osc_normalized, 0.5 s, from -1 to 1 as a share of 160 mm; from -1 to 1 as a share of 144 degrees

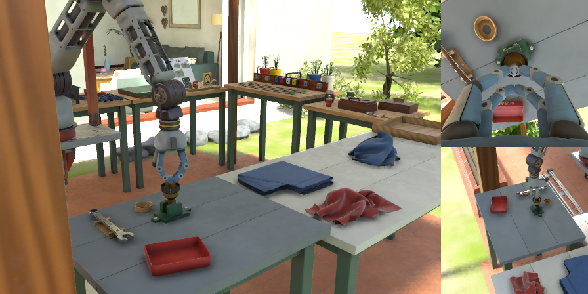R 688 170 136, 0 0 -100, 37 93 0, 14, tips 19 -15 147, 18 15 147, -18 6 143, -18 -6 144. Camera 1692 -491 590, -73 62 -29, 65 76 0

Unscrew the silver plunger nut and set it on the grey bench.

[-0.024, 0.111, 0.002, 0.000, -0.001, 0.420, 1.00, 0.000, 0.000, 0.000, 0.000, 0.000, 0.000, 0.000, 0.000, 0.000, 0.000, 0.000, 0.000]
